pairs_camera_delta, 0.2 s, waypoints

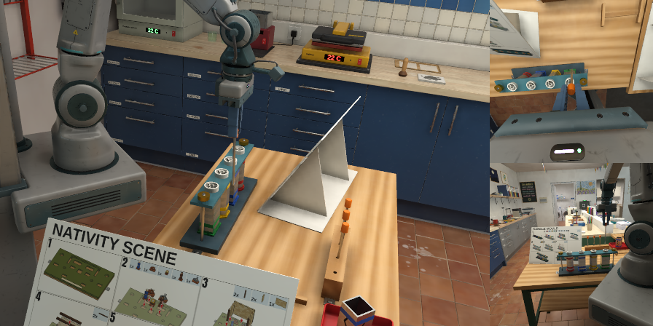R -24 -75 1053, -6 89 45, -27 41 -87, 14. Base. Camera 714, 8 -89 -45

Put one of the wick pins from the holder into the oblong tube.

position x=-23 y=-11 z=+12 rotation rx=+0.1 ry=-0.1 rz=+0.3 grip=-10
